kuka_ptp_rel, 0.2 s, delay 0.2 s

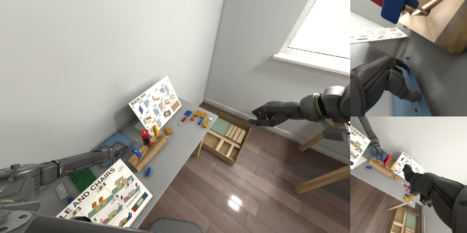R joints 95 83 -81 130 100 -61 -1, 408 -232 1242, 4 2 -100, 64 76 4, 0, tips 62 72 57, 17 35 53, 4 50 70, -8 32 49, -17 32 46. L joints 30 56 -77 71 -4 -12 52, 482 403 801, 18 31 -93, -88 47 -2, 38, tips 15 -2 105, 17 -76 106, 5 -29 64, -8 -27 56, -17 -29 51. Torso joints 886. Base. Camera 131 7 1556, 68 8 -73, 12 -99 0

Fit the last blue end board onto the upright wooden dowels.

R: PTP_REL {A1 -0.06, A2 -0.07, A3 -0.05, A4 -0.06, A5 -0.07, A6 0.06, A7 -0.01}
L: PTP_REL {A1 2.55, A2 2.99, A3 -2.14, A4 4.28, A5 0.19, A6 -2.69, A7 -0.17}
L: GRIP(21.4)
